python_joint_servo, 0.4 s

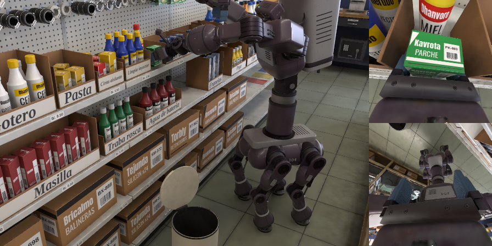R joints 128 47 -63 105 -56 103 -86, 460 12 1309, 0 0 -100, 0 -100 0, 94. L joints 117 56 -106 88 75 -7 39, 809 54 1133, 64 -64 -43, -71 -71 0, 70. Torso joints 193. Camera 1092 1768 1594, -23 -87 -43, -97 25 1
right.servo_j([2.238, 0.819, -1.096, 1.828, -0.984, 1.789, -1.510])
right.gripper.move(0.094)
left.servo_j([2.048, 0.971, -1.852, 1.541, 1.302, -0.115, 0.681])
left.gripper.move(0.070)
torso.move(0.193)

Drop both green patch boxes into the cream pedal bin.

right.servo_j([2.239, 0.819, -1.095, 1.829, -0.984, 1.789, -1.508])
left.servo_j([2.001, 1.067, -1.773, 1.648, 1.203, -0.166, 0.724])
left.gripper.move(0.060)
